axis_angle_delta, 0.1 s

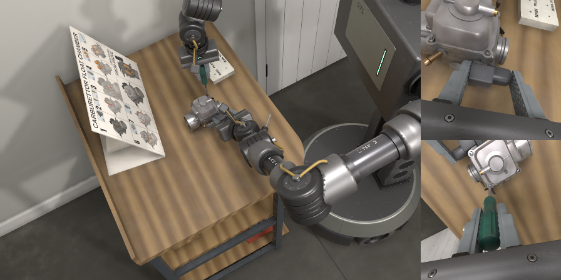R 552 -171 964, 0 0 -100, 100 -6 0, 18. L 523 -86 834, 19 -79 -58, -97 -24 0, 50. Base. Camera 623 654 1989, -3 -50 -86, -96 26 -12

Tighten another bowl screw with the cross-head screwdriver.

right position: 0.2 0.1 0.1; rotation: 0.00 0.00 1.00 24.8; gripper: 0.8
left position: 0.0 0.0 0.0; rotation: 0.39 -0.91 0.13 0.3; gripper: 4.1
